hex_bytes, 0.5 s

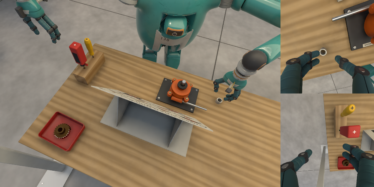R -373 448 527, 0 100 -1, 92 -1 -40, 79, tips 0 -48 145, 12 48 146, -12 48 147. L 416 645 378, 0 100 0, -74 0 67, 39, tips 0 29 145, 12 -27 146, -12 -28 146. Base. Camera 727, 3 87 50, 100 -3 0

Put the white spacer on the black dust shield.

8008008008008008005EC8008008008008008008008008007A5768865800800800AE4800800800800800800800800800800800800
